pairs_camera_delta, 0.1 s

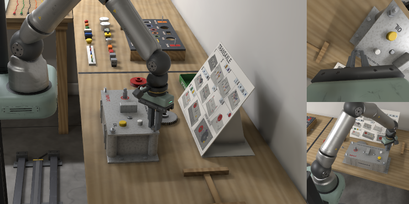R 4 76 1687, -6 89 46, -78 -33 53, 16. Camera 957, 6 -89 -46

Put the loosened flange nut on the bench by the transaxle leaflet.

position x=+0 y=-1 z=-1 rotation rx=+1.7 ry=-25.3 rz=-13.0 grip=-16
